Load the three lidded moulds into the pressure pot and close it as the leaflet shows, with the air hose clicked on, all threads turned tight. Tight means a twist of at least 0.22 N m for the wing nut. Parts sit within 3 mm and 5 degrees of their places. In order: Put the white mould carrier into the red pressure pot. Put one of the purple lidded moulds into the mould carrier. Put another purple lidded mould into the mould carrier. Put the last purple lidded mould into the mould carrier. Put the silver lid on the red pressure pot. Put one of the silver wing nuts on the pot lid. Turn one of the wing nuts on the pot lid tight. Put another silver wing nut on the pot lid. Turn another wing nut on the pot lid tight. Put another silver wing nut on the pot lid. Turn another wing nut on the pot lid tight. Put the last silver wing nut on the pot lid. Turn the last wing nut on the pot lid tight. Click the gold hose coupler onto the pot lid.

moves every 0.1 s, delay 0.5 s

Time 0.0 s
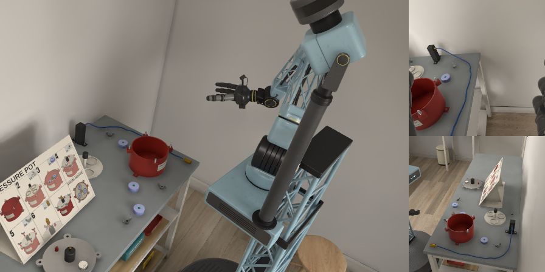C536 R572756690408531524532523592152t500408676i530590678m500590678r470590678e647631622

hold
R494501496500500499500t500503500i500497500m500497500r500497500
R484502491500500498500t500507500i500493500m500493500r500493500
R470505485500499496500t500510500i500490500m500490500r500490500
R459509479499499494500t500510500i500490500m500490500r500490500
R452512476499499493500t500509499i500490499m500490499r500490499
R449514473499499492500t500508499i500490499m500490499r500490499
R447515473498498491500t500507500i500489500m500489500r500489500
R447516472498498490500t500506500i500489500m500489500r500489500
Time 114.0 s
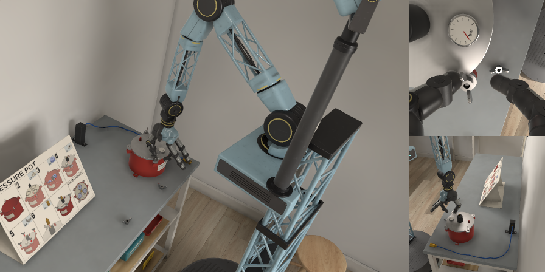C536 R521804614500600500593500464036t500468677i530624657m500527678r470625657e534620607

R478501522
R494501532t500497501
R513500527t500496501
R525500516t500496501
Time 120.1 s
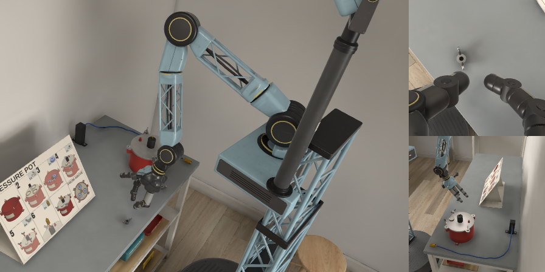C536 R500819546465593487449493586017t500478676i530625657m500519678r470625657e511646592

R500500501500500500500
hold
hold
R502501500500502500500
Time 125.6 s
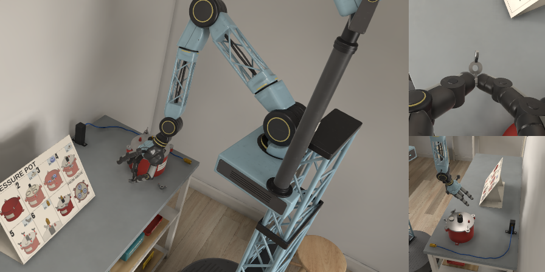C536 R497803581466592479435493575000t500487675i530597676m500508677r470596675e539629624

R495496555499499500500
R493507553500498500500
R492515545
R492518531
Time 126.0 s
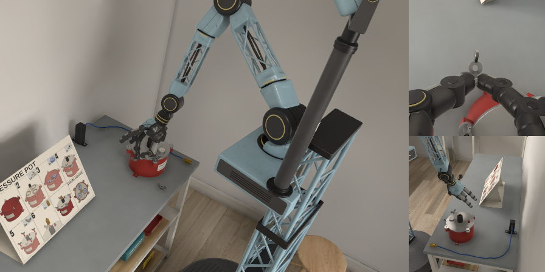C536 R495792602467592478432492573000t500487675i530596676m500508677r470595676e559622637

R494514517
R497507505e501510506
R499502500e501503502
Re499500500
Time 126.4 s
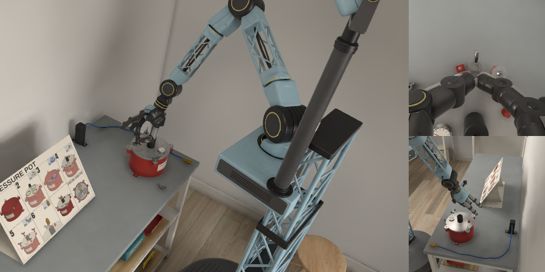C536 R491794625468592477430493571000t500487675i530596676m500508677r470595676e571631651

hold
hold
hold
R495503504500500501500
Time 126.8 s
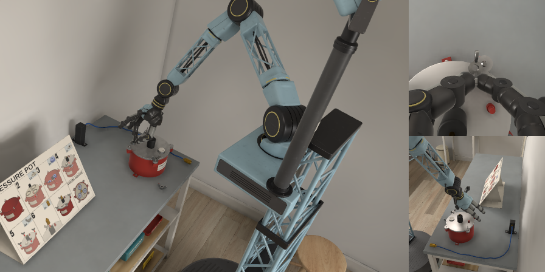C536 R490798629467592477430493572000t500487675i530596676m500508677r470595676e572636655

R490506506500500502500
R491508506
R495509503500500501500
R498506501
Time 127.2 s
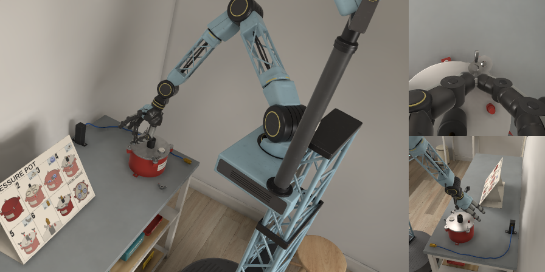C536 R489798629467592477431493572000t500487675i530596676m500508677r470595676e572636655

hold
hold
hold
hold
